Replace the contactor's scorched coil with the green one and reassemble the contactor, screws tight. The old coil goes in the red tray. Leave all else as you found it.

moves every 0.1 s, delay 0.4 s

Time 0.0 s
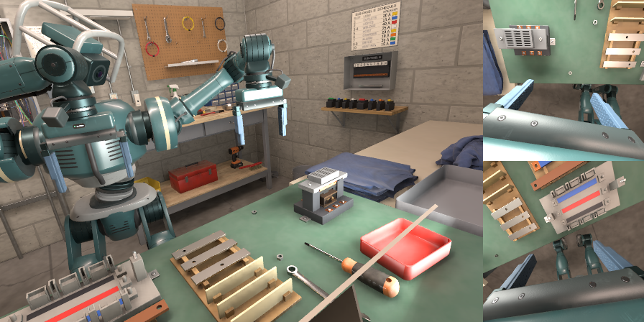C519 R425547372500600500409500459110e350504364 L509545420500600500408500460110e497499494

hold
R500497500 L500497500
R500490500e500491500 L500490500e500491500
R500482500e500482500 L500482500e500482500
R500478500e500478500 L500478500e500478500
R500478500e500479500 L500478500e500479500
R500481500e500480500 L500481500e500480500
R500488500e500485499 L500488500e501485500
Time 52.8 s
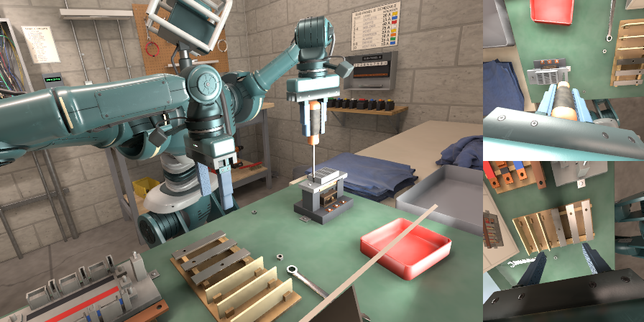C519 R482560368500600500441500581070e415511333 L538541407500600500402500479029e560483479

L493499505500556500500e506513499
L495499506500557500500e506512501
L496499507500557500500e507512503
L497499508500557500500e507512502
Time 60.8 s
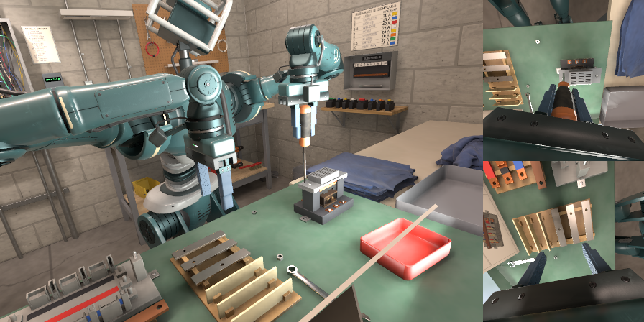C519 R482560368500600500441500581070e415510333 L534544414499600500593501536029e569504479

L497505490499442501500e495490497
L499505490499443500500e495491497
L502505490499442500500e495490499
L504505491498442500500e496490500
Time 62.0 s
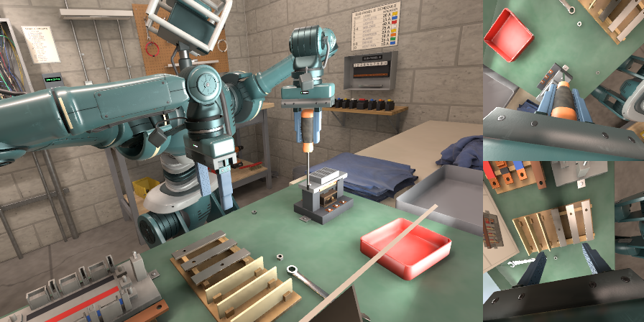C519 R482560368500600500441500581070e415511333 L535545406498600499404498526029e562489477

L511499509503443496500e490482506
L510499510504442496500e488480505
L507499512505442496500e486479504
L504500512505443497500e484480504
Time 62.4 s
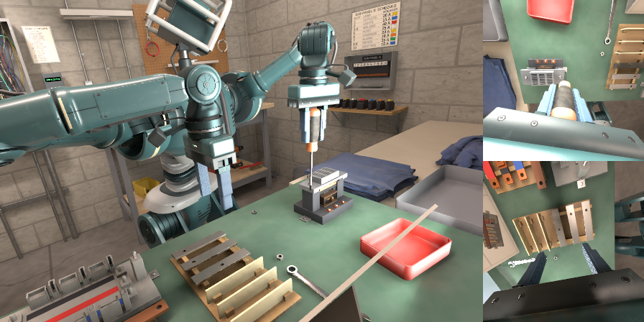C519 R482560368500600500441500581070e415511333 L538545407496600498418496443031e560483480

L502500513505443498500e482479503
L501500512505447498500e482480501
L501501508504468497500
L500501503502489498500
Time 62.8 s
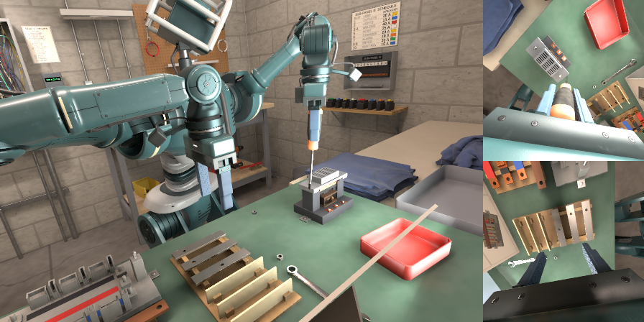C519 R482560368500600500441500581070e415511333 L540545410497600497491496400031e556476484

hold
hold
L502496501
L502491500501505499500
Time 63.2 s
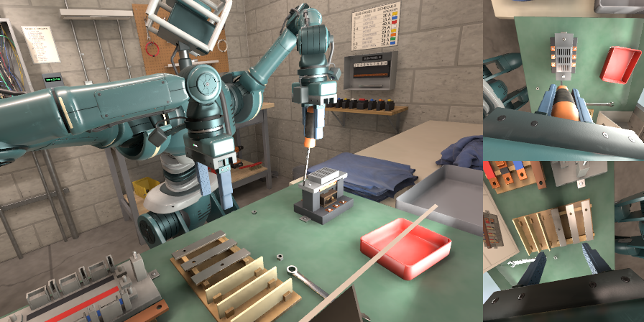C519 R482560368500600500441500581070e415511333 L539544413499600499542500409029e552471485

L502492497500525499500
L502497494500546500500e512513496
L502499492500555501500e512516493
L500499491500556500500e512517492
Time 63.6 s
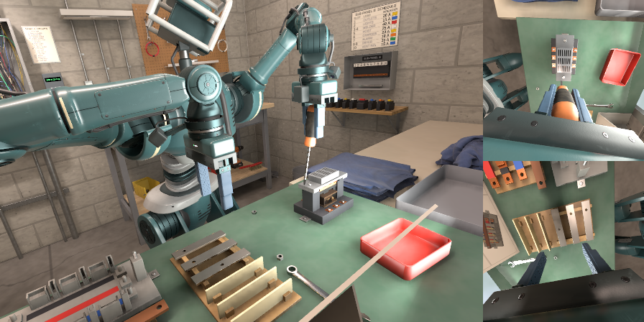C519 R482560368500600500441500581070e415511333 L540543413500600501539501408029e551471485

L498499492500556500500e510516492
L496499493500557500500e509515492
L494500494500557500500e508514492
L493500495500557500500e506513493
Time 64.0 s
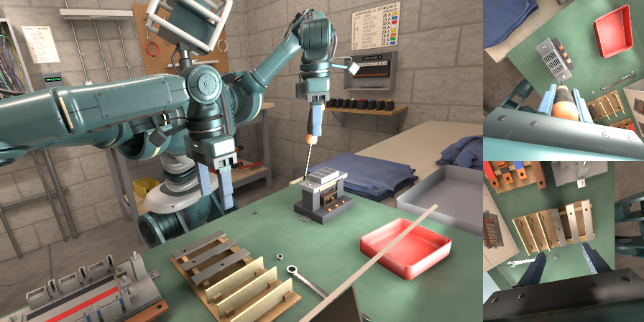C519 R482560368500600500441500581070e415511333 L541542410500600500464501407029e556477482

L493499496500557500500e506513494
L492499498500557500500e506513494
L491499500500556500500e506512496
L491500502500557500500e505511497
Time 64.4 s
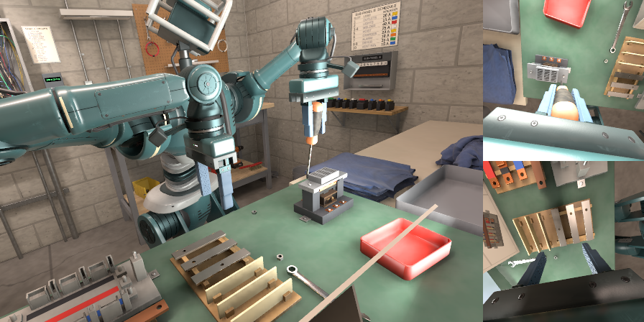C519 R482560368500600500441500581070e415511333 L538542407501600500405501468029e560484479

L493499504500557500500e505511498
L493499505500556500500e506512499
L494500507500557500500e506512500
L495500508500557500500e506512501
